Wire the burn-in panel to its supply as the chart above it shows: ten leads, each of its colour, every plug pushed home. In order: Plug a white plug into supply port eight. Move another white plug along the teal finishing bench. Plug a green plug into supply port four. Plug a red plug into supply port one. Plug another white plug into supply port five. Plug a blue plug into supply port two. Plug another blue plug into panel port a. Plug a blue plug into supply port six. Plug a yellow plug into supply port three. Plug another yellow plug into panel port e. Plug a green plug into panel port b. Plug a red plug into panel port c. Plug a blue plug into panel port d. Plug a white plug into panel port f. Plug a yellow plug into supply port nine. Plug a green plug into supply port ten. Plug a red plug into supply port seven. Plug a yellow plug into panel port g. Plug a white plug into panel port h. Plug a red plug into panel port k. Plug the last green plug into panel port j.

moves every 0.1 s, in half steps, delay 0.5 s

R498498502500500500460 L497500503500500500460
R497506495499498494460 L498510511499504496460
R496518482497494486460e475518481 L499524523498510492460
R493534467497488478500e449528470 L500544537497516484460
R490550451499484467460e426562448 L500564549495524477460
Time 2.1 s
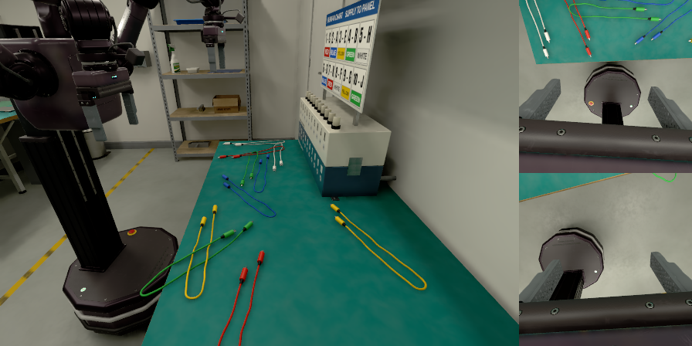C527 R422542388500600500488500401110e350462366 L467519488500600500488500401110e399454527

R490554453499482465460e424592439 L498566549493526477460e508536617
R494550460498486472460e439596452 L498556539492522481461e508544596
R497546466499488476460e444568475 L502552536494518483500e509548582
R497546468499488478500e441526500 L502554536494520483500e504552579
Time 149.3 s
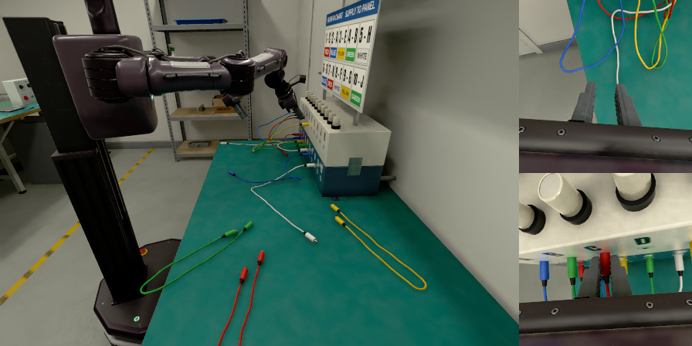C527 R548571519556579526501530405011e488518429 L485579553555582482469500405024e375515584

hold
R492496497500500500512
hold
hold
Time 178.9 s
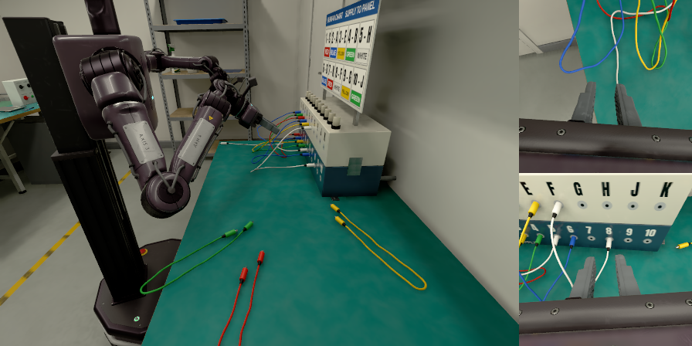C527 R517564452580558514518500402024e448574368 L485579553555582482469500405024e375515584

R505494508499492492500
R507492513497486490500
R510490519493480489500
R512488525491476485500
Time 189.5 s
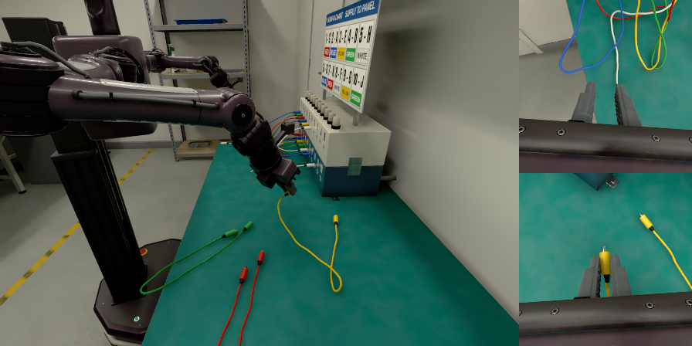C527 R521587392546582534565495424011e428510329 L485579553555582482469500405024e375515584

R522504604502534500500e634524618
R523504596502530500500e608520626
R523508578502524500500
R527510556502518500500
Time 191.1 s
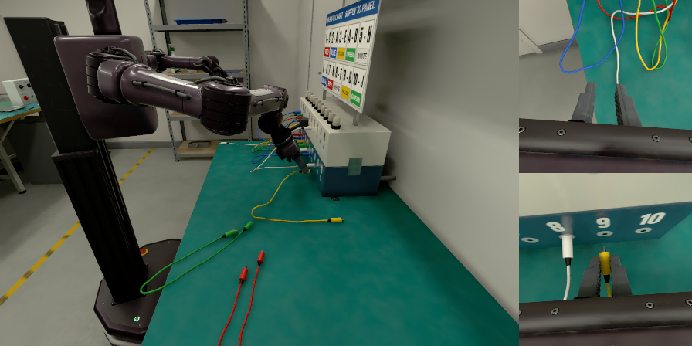C527 R542598445557582500501499400011e486526373 L485579553555582482469500405024e375515584

R516500497
R518498496500500498500
R516498498
R516498500
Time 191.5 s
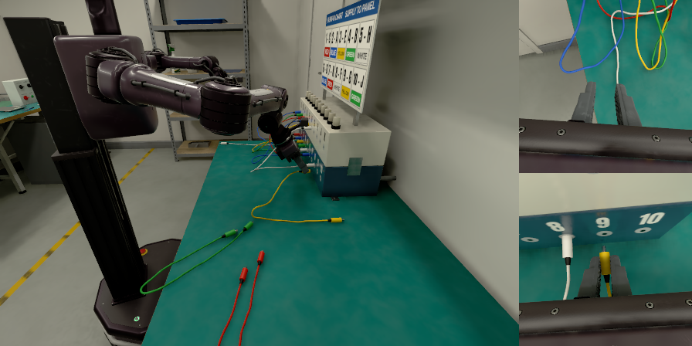C527 R543598444557582500501499400011e485526373 L485579553555582482469500405024e375515584

R516498500
R518498498e505492508
R520496498
R522496498
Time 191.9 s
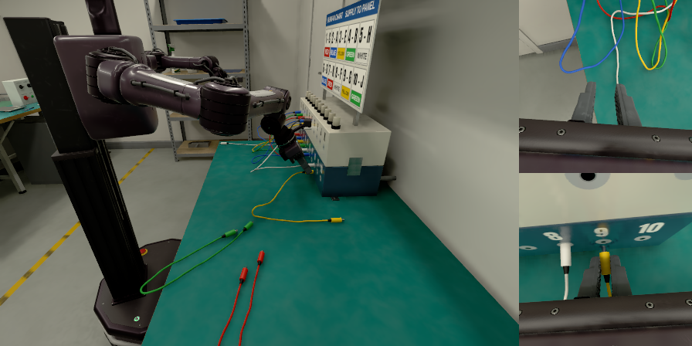C527 R546599444558582500501499400011e486526373 L485579553555582482469500405024e375515584

R522496498
R516496498
R512498499
R504498498
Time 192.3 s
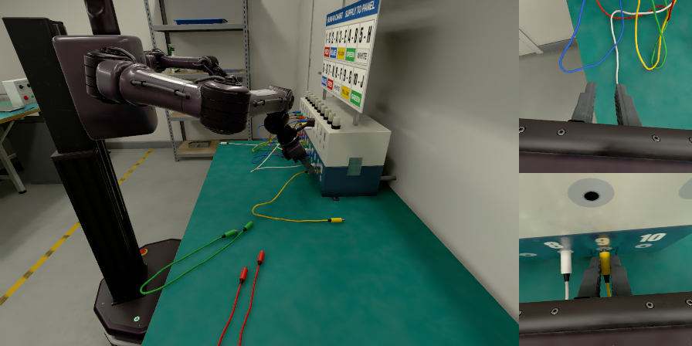C527 R548599444557582500502499400011e486525374 L484579553555582482469500405024e375516584

R498498498
R496498498
hold
hold
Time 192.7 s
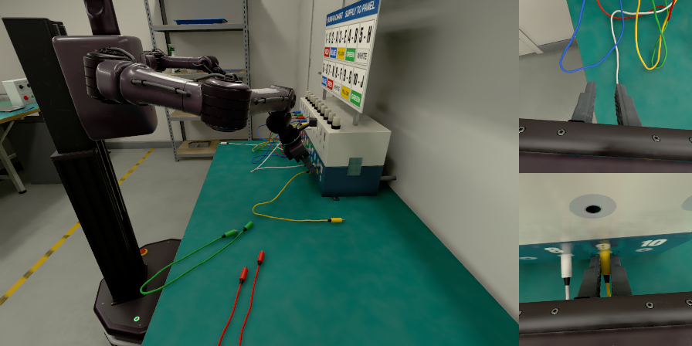C527 R549599444556583500502499400011e486525374 L485579553555582482469500405024e375516584

hold
R498498498500500500512
hold
hold
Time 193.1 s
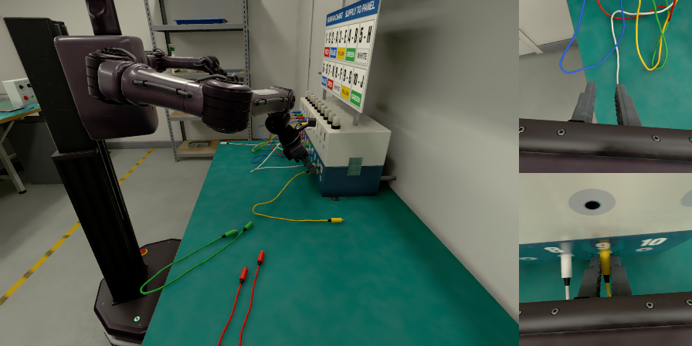C527 R549599444558582500501499400011e486526374 L485579553554582482469500405024e375516584

hold
hold
hold
hold
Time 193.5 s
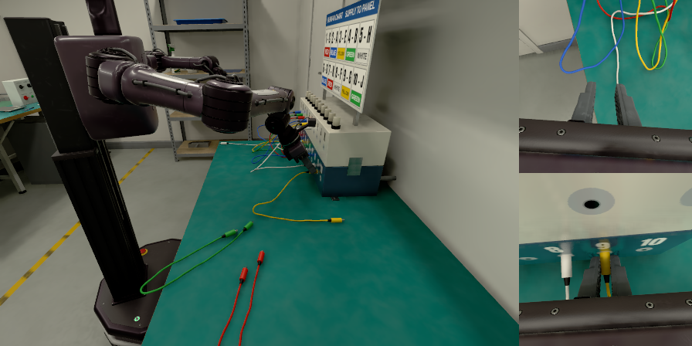C527 R549599444558582500501500400014e486526373 L485579553555582482469500405024e375516584

hold
R500500498
R502500496
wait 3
R480490500
R462480498
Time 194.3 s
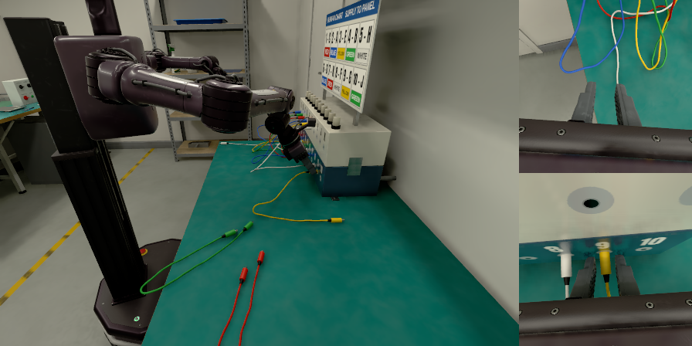C527 R549599444558582500501499400023e486526373 L485579553555582482469500405024e375516584

R445470493
R434468484500498500500
R429474467500492500500
R429480448500486500500
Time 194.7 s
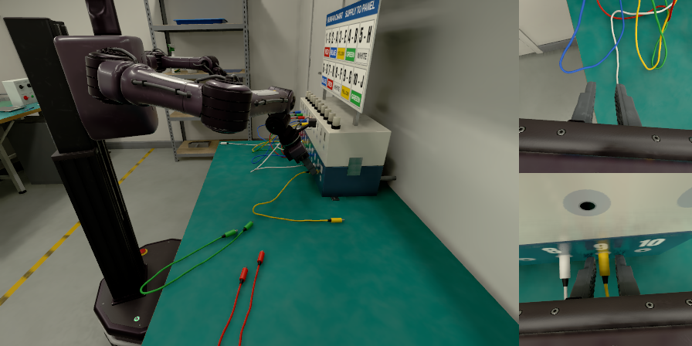C527 R549599444558582500501499400023e486526373 L485579553555582482469500405024e375516584

R429490428500482500500e435482410
R428496414500480502500e412474394
R427498410500478502500
R427500412500478500500
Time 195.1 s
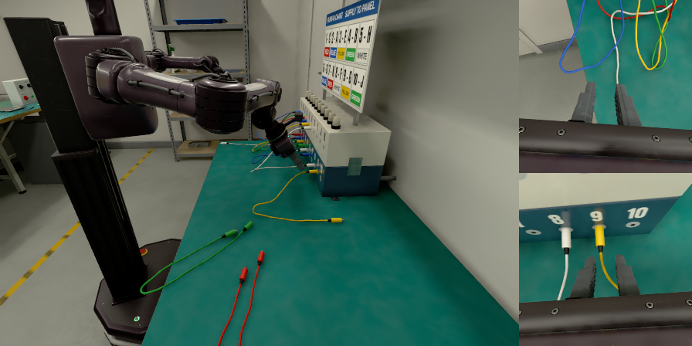C527 R534592440558581502504500400023e482524366 L485579553555582482469500405024e375516584

R427502412500478500500
R427504412500478500500
R427506412500478500500
R427508412500478500500e330446484
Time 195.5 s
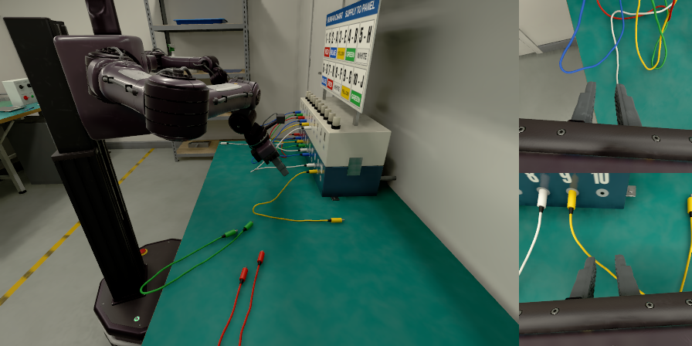C527 R521590425557582509517500401023e470520349 L485579553555582482469500405024e375515584

R429510412500478500500
R432512414500478500500
R434516420500480500500
R443518429500482500500e426466529
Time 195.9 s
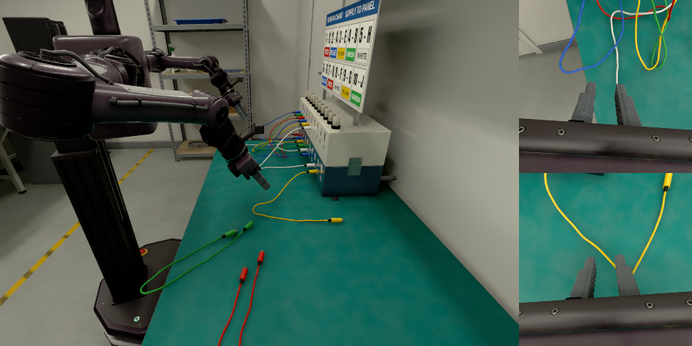C527 R505591406555582518533500405023e437513330 L485579553555582482469500405024e375515584

R461524451500488500500e463486516
R479530472500494500500e494500503
R491520489
hold
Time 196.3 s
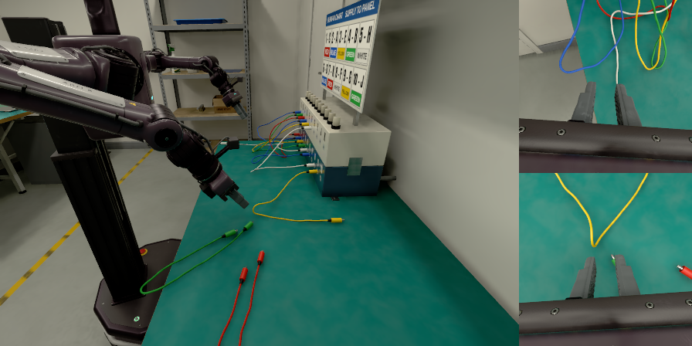C527 R489594387551582527548500412023e403500331 L485579553555582482469500405024e375515584

hold
hold
hold
R498512498500498500500
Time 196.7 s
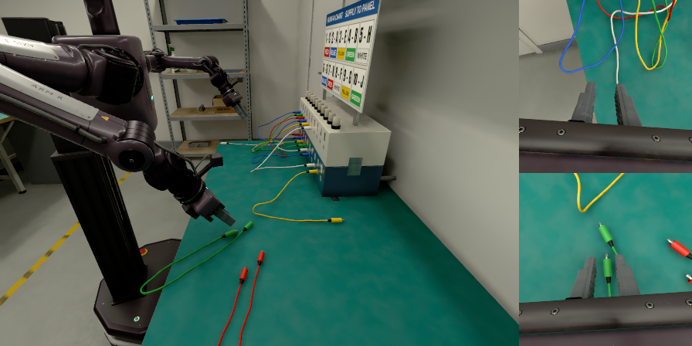C527 R482599378549582531555500416023e393496334 L485579553555582482469500405024e375516584

R498526498
R498532500500498500500
R498532500
R498528498
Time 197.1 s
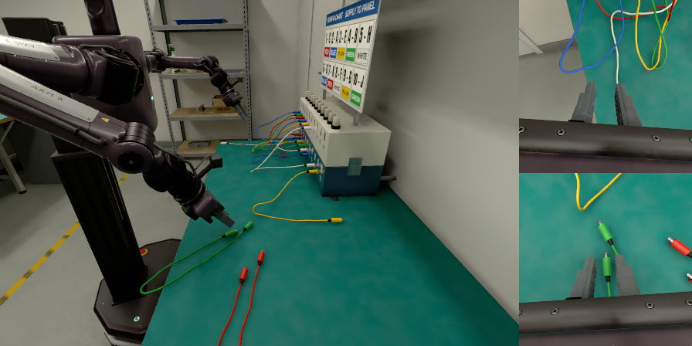C527 R482599378549582531554500416023e393496334 L485579553555582482469500405024e375516584

R498524498
R498514500
R498504500
hold
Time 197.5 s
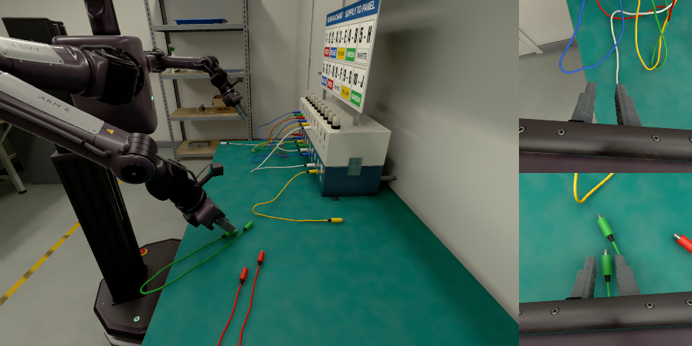C527 R482606378548582532556500417023e397499332 L485579553555582482469500405024e375516584

R498498500500500500477
R498498500
hold
hold
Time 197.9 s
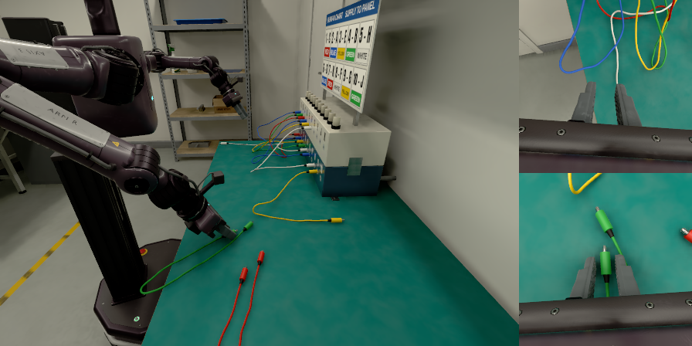C527 R482610378548582532556500417023e400500331 L485579553555582482469500405024e375516584

hold
hold
hold
hold
R498480500
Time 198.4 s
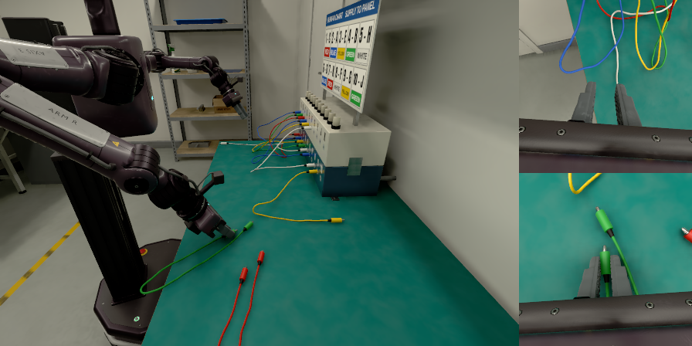C527 R482609378548582532556500417011e400500331 L485579553555582482469500405024e375516584

R500458502
R509442509500502500500e471486511
R520430518500506500500e475490508
R533422529500510500500e492496503
R540424536500512500500e503520494
R531448527500510500500e491570489
R517472514500508500500e485614491
